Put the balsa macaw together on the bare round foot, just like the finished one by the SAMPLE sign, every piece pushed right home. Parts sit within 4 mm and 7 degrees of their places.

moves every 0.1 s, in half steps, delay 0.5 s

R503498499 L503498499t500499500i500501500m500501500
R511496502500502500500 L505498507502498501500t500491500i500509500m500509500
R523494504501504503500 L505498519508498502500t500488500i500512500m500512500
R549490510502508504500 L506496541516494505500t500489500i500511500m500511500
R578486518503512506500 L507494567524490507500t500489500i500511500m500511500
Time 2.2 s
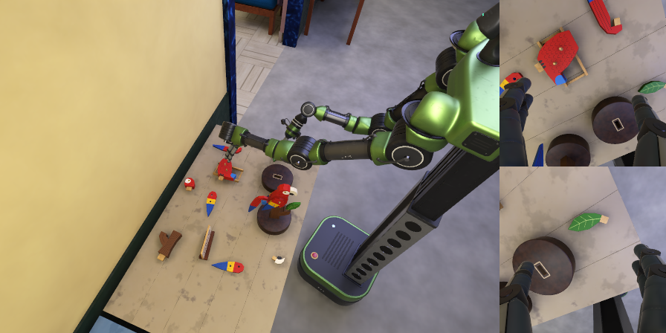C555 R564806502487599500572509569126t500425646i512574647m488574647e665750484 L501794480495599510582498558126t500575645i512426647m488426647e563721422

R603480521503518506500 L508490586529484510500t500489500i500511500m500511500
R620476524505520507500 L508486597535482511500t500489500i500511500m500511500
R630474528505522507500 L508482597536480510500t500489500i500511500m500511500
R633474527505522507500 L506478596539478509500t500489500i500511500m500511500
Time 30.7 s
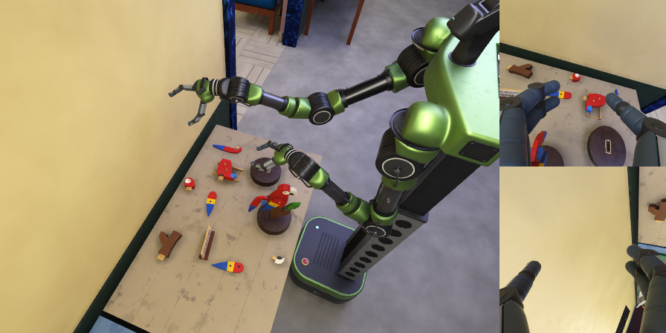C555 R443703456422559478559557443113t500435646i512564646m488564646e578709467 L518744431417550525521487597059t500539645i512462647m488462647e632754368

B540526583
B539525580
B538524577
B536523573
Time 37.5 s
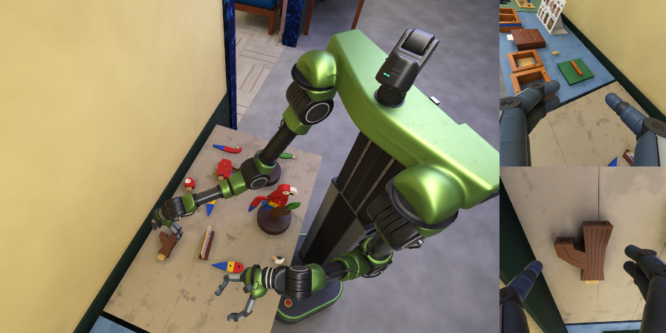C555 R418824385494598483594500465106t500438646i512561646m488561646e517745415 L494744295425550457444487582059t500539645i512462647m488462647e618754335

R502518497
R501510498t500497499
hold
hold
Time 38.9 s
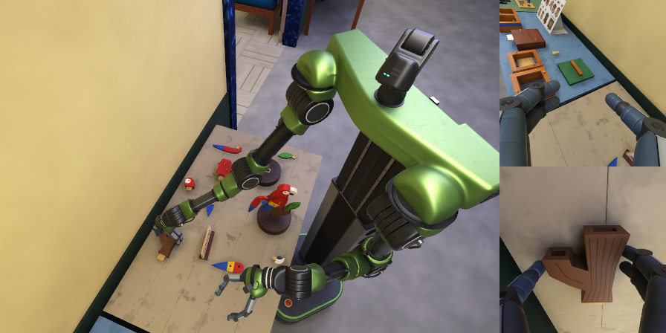C555 R417836383494599484593499464095t500443646i512556647m488556647e509740412 L494744295425550457444487582059t500539645i512462647m488462647e618754335

Rt500499500i500501500m500496500
Rm500496500
Rt500499500m500495500
Rt500501500m500500499
Rt500506500i500496500m500498500
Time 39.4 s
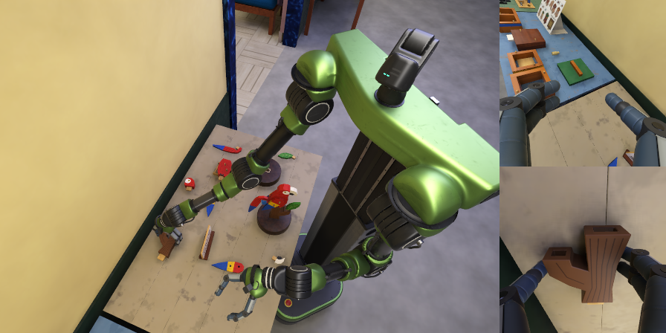C555 R417836383494599484593499464085t500449646i512552647m488551647e509740412 L494744295425550457444487582059t500539645i512462647m488462647e618754335

Rt500510500i500493500m500495500
Rt500512500i500491500m500491500
Rm500490500
Rt500512500i500489500m500488500
hold
Ri500490500
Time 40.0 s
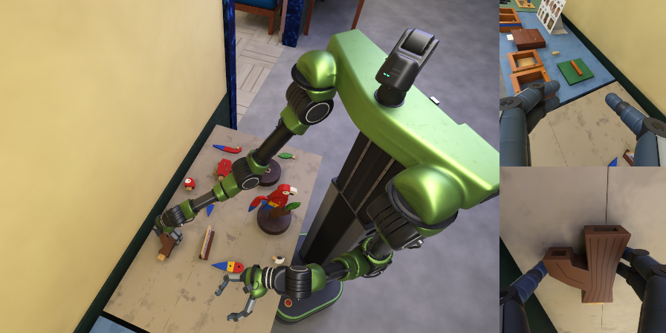C555 R417836383494599484593499464084t500449645i512552647m488548646e509740412 L494744295425550457444487582059t500539645i512462647m488462647e618754335

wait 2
R502492501
R502484501
R502470501
R502454501
R502434501502500501500
R498420496501498503500
R490414485501492510500
R480414470502484517500
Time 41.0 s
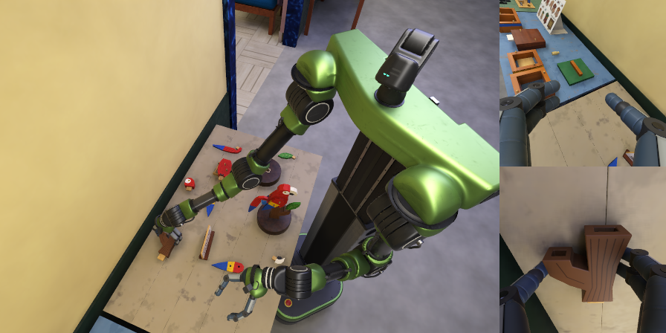C555 R417835383494599484593499464081t500450645i512550647m488547647e510741412 L494744295425550457444487582059t500539645i512462647m488462647e618754335

R471416455504478525500
R464418442506474529500
R462418434507474532500
R463416429506472534500
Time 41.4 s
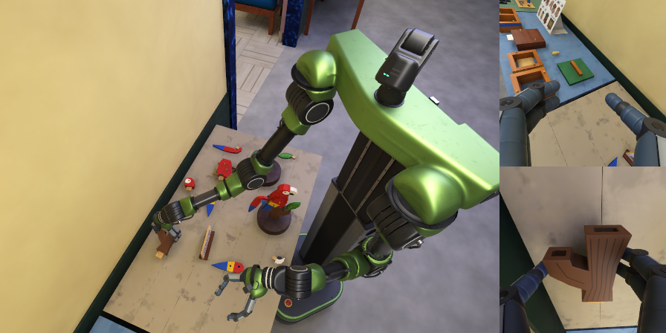C555 R417826383494599484593500464081t500450645i512550647m488547647e515744413 L494744295425550457444487582059t500539645i512462647m488462647e618754335

R465412429505472535500
R468410428505472535500
R470406424506474534500
R474406422506474534500
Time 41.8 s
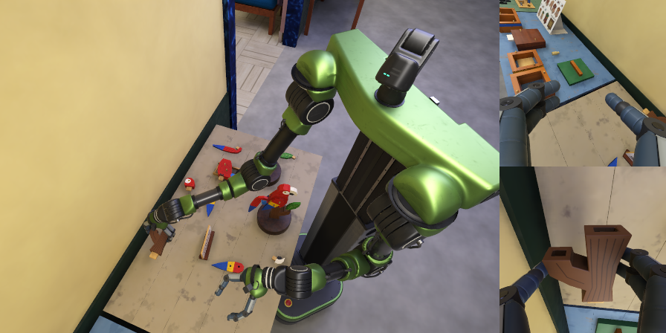C555 R412812377483597485596513475081t500450645i512550647m488547647e518745413 L494744295425550457444487582059t500539645i512462647m488462647e618754335

R477404421506474534500
R479402421505474535500
R482400420507474536500
R487398420507476536500
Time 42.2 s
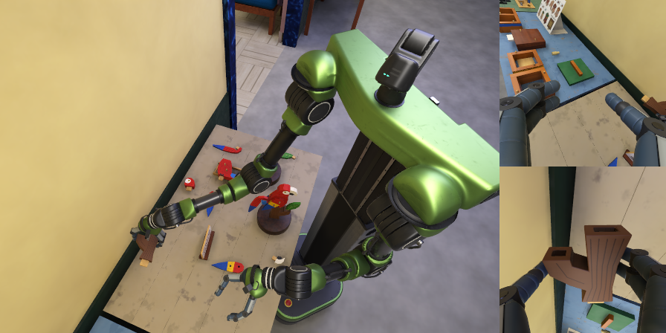C555 R406799366468594485595530490081t500450645i512550647m488547647e519745410 L494744295425550457444487582059t500539645i512462647m488462647e618754335

R489396419508476535500
R494398420506478534500
R495398421506478534500
R498398420506478534500
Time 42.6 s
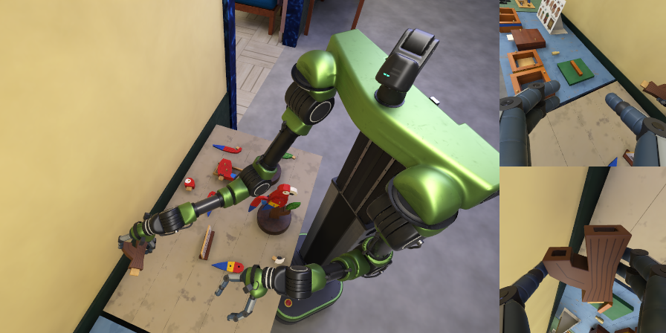C555 R400781351451585481586551508081t500450645i512550647m488547647e518743406 L494744295425550457444487582059t500539645i512462647m488462647e618754335

R501396419506480534500
R505398420506480534500
R509396422506480534500
R511398423506480534500
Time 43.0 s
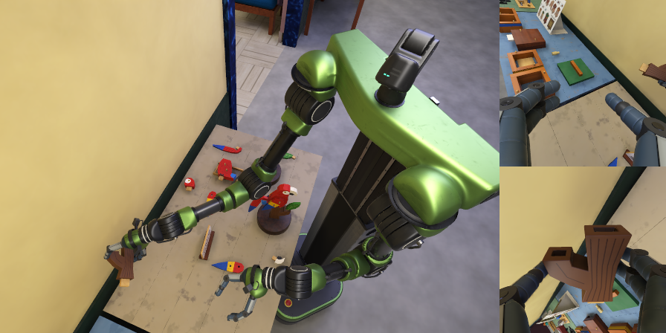C555 R398763336437575477571567522081t500450645i512550647m488547647e517741401 L494744295425550457444487582059t500539645i512462647m488462647e618754335

R512396424506482534500
R517398424506482534500
R519396423506484534500
R522398423506484534500
